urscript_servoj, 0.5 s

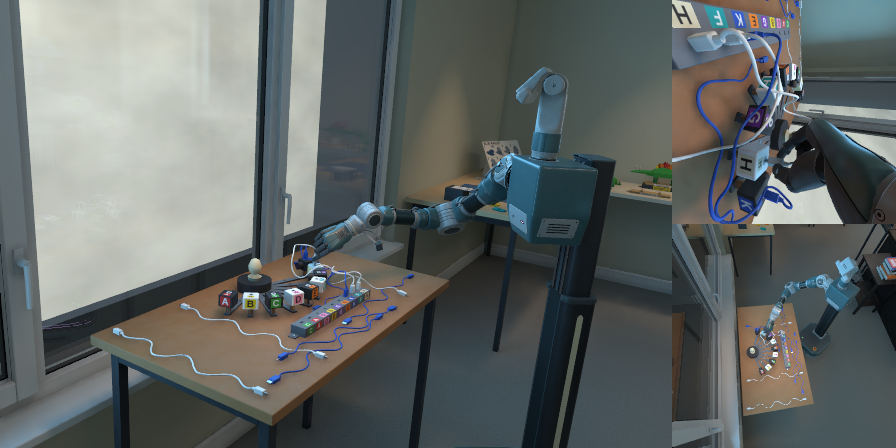R joints 25 46 -29 95 39 -41 -46, 648 -272 98, 62 -39 -68, 53 85 0, 0, tips 17 38 124, 19 59 125, 6 45 63, -10 43 56, -22 42 51. Torso joints 730. Base. Camera 745 1562 714, -8 -96 -26, -100 6 7
servoj([0.4447, 0.7981, -0.5007, 1.6590, 0.6793, -0.7185, -0.8115])
rq_move(255)
set_thumb([0.017, 0.038, 0.124])
set_index([0.019, 0.059, 0.125])
set_middle([0.006, 0.045, 0.063])
set_ring([-0.010, 0.043, 0.056])
set_little([-0.022, 0.042, 0.051])
set_torso([0.730])
set_base([0.000, 0.000, 0.0000])

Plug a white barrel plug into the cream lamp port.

servoj([0.5488, 0.8029, -0.5358, 1.5683, 0.9093, -0.8479, -0.8589])
set_thumb([0.022, 0.064, 0.111])
set_index([0.022, 0.030, 0.110])
set_little([-0.021, 0.042, 0.051])
